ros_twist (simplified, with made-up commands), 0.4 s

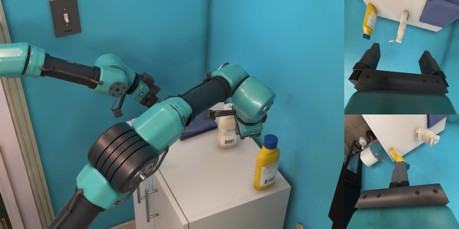R 703 -417 314, 32 28 -91, 60 68 42, 0. L 733 -108 257, 53 -51 -68, 61 79 -12, 94. Camera -255 -881 1261, 62 45 -65, 58 -81 -1

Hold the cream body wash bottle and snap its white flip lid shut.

right_twist: {linear: {x: 0.151, y: 0.093, z: -0.087}, angular: {x: 0.25, y: -0.19, z: -0.25}}
right_gripper: {position: 0.000}
left_twist: {linear: {x: 0.134, y: -0.108, z: -0.134}, angular: {x: -0.32, y: -0.53, z: -0.02}}
left_gripper: {position: 0.094}
